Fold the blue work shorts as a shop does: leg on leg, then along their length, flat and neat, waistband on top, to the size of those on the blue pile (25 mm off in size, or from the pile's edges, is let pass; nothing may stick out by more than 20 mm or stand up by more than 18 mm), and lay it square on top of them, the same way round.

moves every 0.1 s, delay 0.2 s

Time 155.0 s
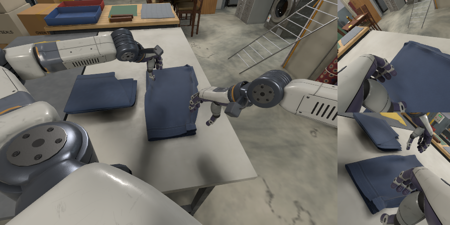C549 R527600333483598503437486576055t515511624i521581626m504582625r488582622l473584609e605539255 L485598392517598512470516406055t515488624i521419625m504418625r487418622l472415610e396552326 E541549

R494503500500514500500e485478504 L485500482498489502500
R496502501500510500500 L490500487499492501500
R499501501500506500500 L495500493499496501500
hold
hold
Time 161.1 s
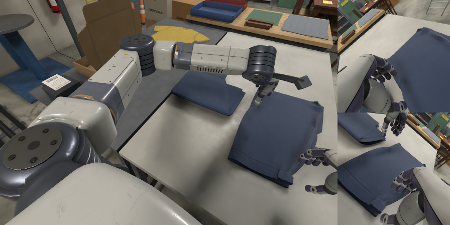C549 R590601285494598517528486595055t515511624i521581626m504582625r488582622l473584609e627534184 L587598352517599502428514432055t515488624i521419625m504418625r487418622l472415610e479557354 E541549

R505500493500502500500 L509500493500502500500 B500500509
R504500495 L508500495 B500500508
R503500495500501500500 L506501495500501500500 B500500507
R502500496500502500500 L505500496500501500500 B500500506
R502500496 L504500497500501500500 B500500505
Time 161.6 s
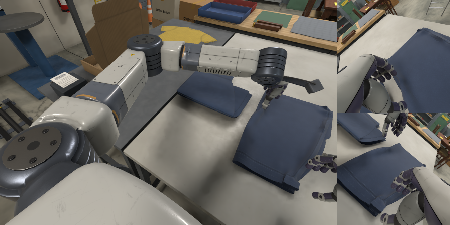C549 R592601281494598517531486594055t515511624i521581626m504582625r488582622l473584609e627535179 L592598348517599501426514434055t515488624i521419625m504418625r487418622l472415610e484557352 E541549

R502500497 L503500498500501500500 B500500504
L502500498 B500500503
hold
L501500499
hold
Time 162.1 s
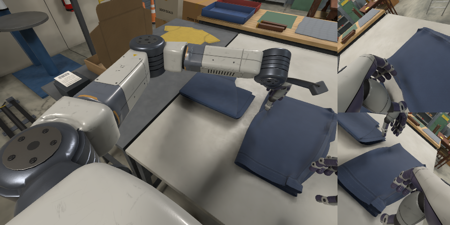C549 R593601280495598517533486593055t515511624i521581626m504582625r488582622l473584609e627536177 L594598347517599501425514436055t515488624i521419625m504418625r487418622l472415610e486557352 E541549

L500500500
hold
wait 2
E490501
E465502
E432505
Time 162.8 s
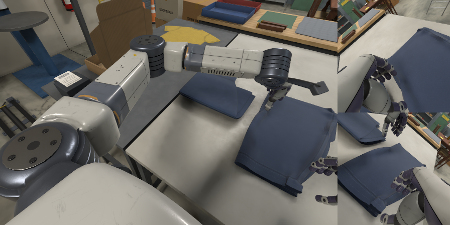C549 R593601280495598517532486594055t515511624i521581626m504582625r488582622l473584609e627536177 L594598347517599501425514435055t515488624i521419625m504418625r487418622l472415610e486557352 E541549

E400507
E381508
E378508
E394507
E425505
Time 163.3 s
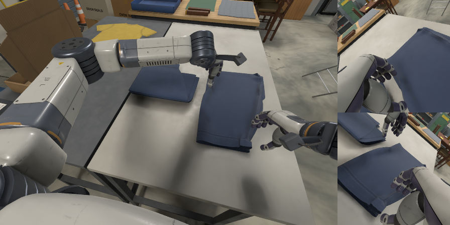C551 R569601310489598514496486599055t515511624i521581626m504582625r488582622l473584609e637536227 L545597373516599507453514413055t515488624i521419625m504418625r487418622l472415610e442556339 E520550

hold
hold
hold
hold
hold
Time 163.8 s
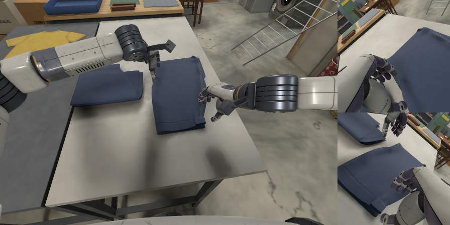C552 R533600331485598508459486590055t515511624i521581626m504582625r488582622l473584609e627535280 L486597380512599512490514401055t515488624i521419625m504418625r487418622l472415610e405556309 E497552

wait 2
R499502500 L501501492
R499504501 L502502484
R498506502499500499500 L503504474499500500500
R497508502498500499500 L504505467498500500500
R497509502 L504507465
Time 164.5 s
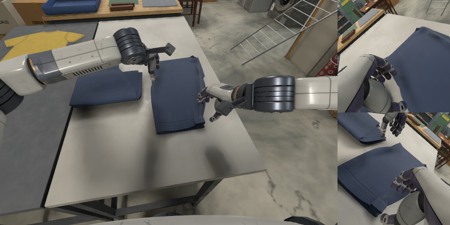C552 R532601331485598508458486590055t515511624i521581626m504582625r488582622l473584609e627536282 L486597376512599513491514401055t515488624i521419625m504418625r487418622l472415610e403556307 E497552

R497509503499500500500 L505508464498500500500e493501496
R497509503498500499500 L505509464e495500497
R496511503 L505510465498500501500
R496512503498501499500 L505512466498500501500
R496512504 L506514466497500500500
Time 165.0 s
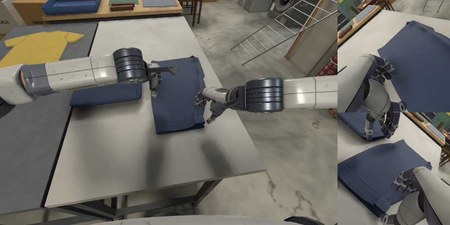C552 R530606333486599505458490590055t515511624i521581626m504582625r488582622l473584609e624536286 L488601356512599510491511401055t515488624i521419625m504418625r487418622l472415610e399558305 E497552

R496512504498500499500 L506517467
R496512504 L506519468498500500500
R496512505499500499500 L506522471498500501500e506509502
R496512505499500500500 L507523474498500501500
R497511504499500500500 L506521480498500500500
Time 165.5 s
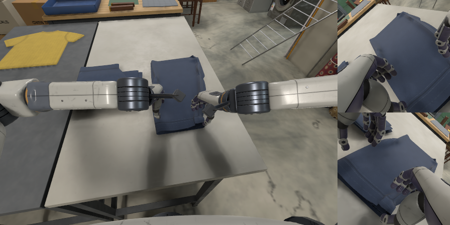C552 R528613335488599502458493591055t515511624i521581626m504582625r488582622l473584609e621538291 L492610338512599507491508401055t515488624i521419625m504418625r487418622l472415610e400563305 E497552

R498508503499500500500e494499506 L504516487
Re497497503 L502509494
hold
hold
hold
